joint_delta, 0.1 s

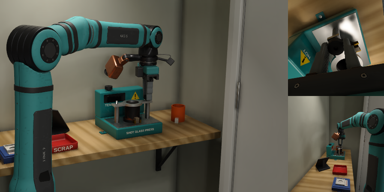R joints 16 -3 99 0 83 -144, 610 -155 131, 0 0 -100, -79 -62 0, 27. Camera -1045 -707 573, 92 31 -25, 33 -94 2

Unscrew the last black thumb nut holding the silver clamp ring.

R501502498500501264490
